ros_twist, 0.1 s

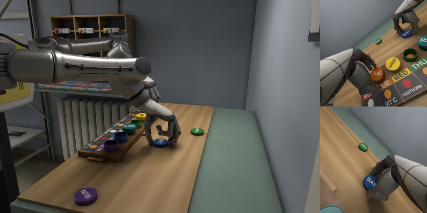R 723 40 885, 1 0 -100, 95 32 0, 44, tips 13 17 134, 26 78 136, 7 78 135, -11 44 71. L 580 247 936, 0 0 -100, -100 -5 0, 56, tips 13 -14 134, 26 -86 136, 7 -86 135, -11 -45 63. Base. Camera 948 -630 1208, -31 91 -28, 95 32 0

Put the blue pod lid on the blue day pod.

right_twist: {linear: {x: -0.013, y: -0.001, z: 0.070}, angular: {x: 0.00, y: 0.00, z: 0.00}}
right_gripper: {position: 0.027}
right_thumb: {thumb_x: 0.000, thumb_y: 0.050, thumb_z: -0.021}
right_index: {index_x: 0.001, index_y: -0.026, index_z: -0.010}
right_middle: {middle_x: 0.000, middle_y: -0.026, middle_z: -0.014}
right_ring: {ring_x: 0.000, ring_y: 0.000, ring_z: -0.020}
left_twist: {linear: {x: -0.087, y: -0.011, z: 0.000}, angular: {x: 0.00, y: 0.00, z: 0.00}}
left_gripper: {position: 0.058}
left_thumb: {thumb_x: 0.000, thumb_y: 0.000, thumb_z: 0.000}
left_index: {index_x: 0.000, index_y: 0.000, index_z: 0.000}
left_middle: {middle_x: 0.000, middle_y: 0.000, middle_z: 0.000}
left_ring: {ring_x: 0.000, ring_y: 0.010, ring_z: 0.029}
cmd_vel: {linear: {x: 0.000, y: 0.000}, angular: {z: 0.00}}
